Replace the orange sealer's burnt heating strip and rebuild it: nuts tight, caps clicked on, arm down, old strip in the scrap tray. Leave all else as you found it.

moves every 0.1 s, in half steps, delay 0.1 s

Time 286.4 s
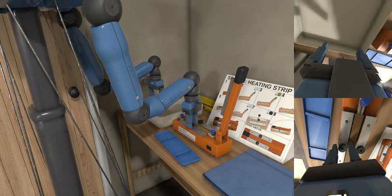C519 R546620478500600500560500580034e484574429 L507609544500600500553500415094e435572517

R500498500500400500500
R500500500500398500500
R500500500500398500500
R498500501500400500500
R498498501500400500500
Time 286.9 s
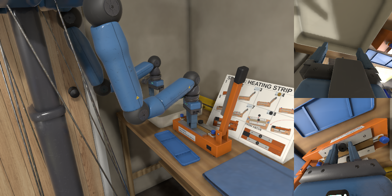C519 R546620478500600500469500595034e484574429 L507609544500600500553500415094e435572517

R500498500500398500500
R500500500500398500500
R500500500500400500500
R500500500500400500500
R500498500500400500500
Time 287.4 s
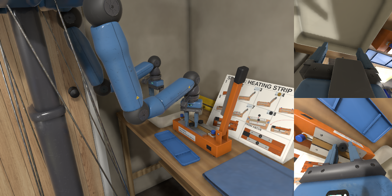C519 R546619479500600500404500529034e484574429 L507609544500600500553500415094e435572517

R500498500500398500500
R500500500499398498500
R499500498499400498500
R499498498500400500500
R500498500500398500500
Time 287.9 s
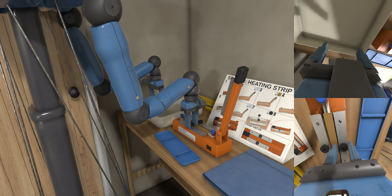C519 R546619478500600500422500438034e484574429 L507609544500600500553500415094e435572517

R500500500500400500500
R500500500500400500500
R500500500500398500500
R500500500500402500500
R500500500500420500500
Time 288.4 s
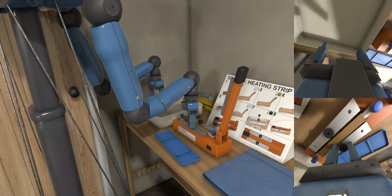C519 R546619478500600500506500400034e484574429 L507609544500600500553500415094e435572517

R500498500500444500500
R500498500500470500500
hold
hold
R498500501500500500481
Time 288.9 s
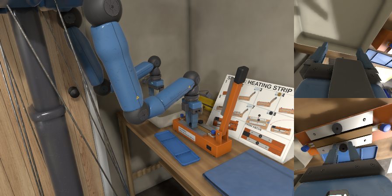C519 R546619479500600500541500409034e484574429 L507609544500600500553500415094e435572517

hold
hold
hold
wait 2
R498500501500504500500
R498500501500522500500
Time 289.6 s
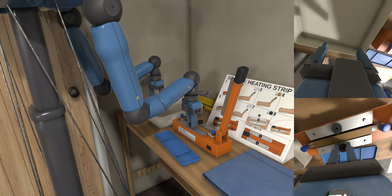C519 R546619478500600500540500409023e484574429 L507609543500600500553500415094e435572517

R498500501502544499490
R498500501502570499500
R499500503500592500500
R499500503501600502500
R499500503502602499500
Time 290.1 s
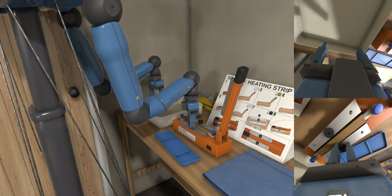C519 R546619478500600500491500400023e484574429 L507609543500600500553500415094e435572517

R499500503500602500500
R499500503500602500500
R500500504502602499500
R500500504502602499500
R500500504502602499500
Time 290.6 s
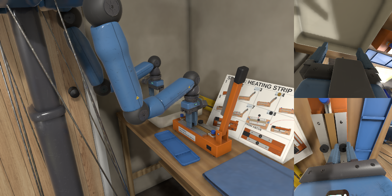C519 R546619478500600499414500450023e484574429 L507609543500600500553500415094e435572517

R500500504502604499500
R500500504502604499500
R502500504502602499500
R502500506502602499500
R502500506500602500500
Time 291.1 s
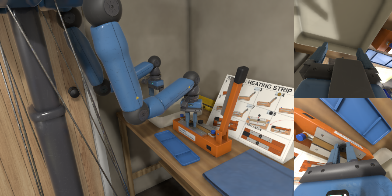C519 R545619478500600500409500542023e484574429 L507609543500600500553500415094e435572517

R502500506500602500500
R504500505501602497500
R503500503501602497500
R503500503499604498500
R503500503499604498500
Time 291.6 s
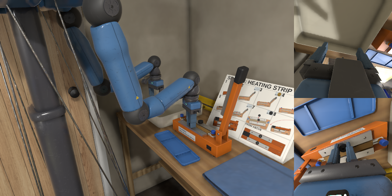C519 R545619478499600500482500598023e484574429 L507609544500600500553500415094e435572517

R503500503499602498500
R503500503499602498500
R503500501499602498500
R503500501500604500500
R503500501500604500500
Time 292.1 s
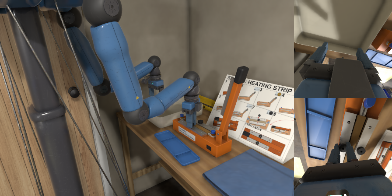C519 R545619478500600500570500571023e484574429 L507609544500600500553500415094e435572517

R503500501500602500500
R503500501500600500500
R502500499500600500500
R502500499500598500500
R500500500500580500500
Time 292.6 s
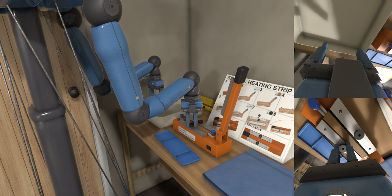C519 R545620478500600501599500483023e484574429 L507609544500600500553500415094e435572517

R500500500500558500514
R500500500500532500511
hold
hold
R500498500500496500500
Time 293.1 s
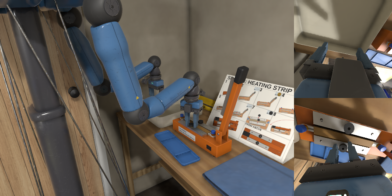C519 R546620478500600500580500441037e484574429 L507609544500600500553500415094e435572517

R500498500500478500500
R500500500500456500500
R500500500500430500500
R500500500500410500500
R500500500500400500500
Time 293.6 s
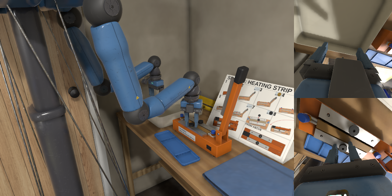C519 R546620479500600500595500469034e484574429 L507609544500600500553500415094e435572517

R500500500500398500500
R500498500500400500500
R497498499500400500500
R497500499500398500500
R500500500500398500500
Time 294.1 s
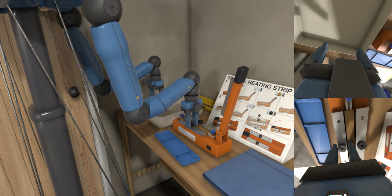C519 R546619478500600500580500560034e484574429 L507609544500600500553500415094e435572517

R500500500500400500500
R500500500500400500500
R500500500500398500500
R500498500500398500500
R500498500500400500500
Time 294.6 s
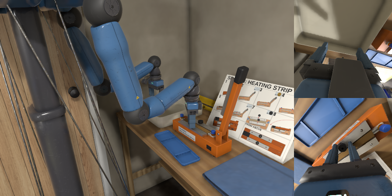C519 R546620478500600500496500600034e484574429 L507609544500600500553500415094e435572517

R500500500500400500500
R500500500500400500500
R500500500500400500500
R500498500500398500500
R500498500500398500500
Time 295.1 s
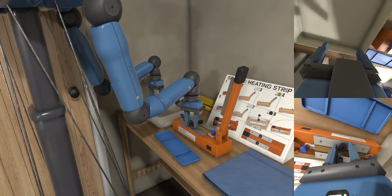C519 R546620478500600500416500555034e485574429 L507609544500600500553500415094e435572517

R500500500500400500500
R500500500500400500500
R500500500500398500500
R500500500502398499500
R500500500502400499500
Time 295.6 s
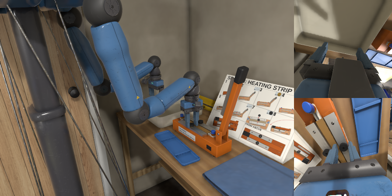C519 R546620479500600500407500463034e485574429 L507609544500600500553500415094e435572517

R499498498500400500500
R499498498500400500500
R500500500500398500500
R498500501499398498500
R498500501499402498500
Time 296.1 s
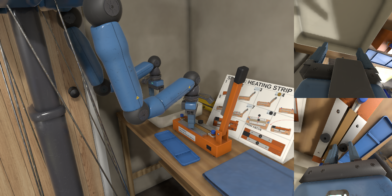C519 R546620478500600500477500403034e484574429 L507609544500600500553500415094e435572517

R500500500500420500500
R500500500501444502500
R500498500500470500500
hold
hold
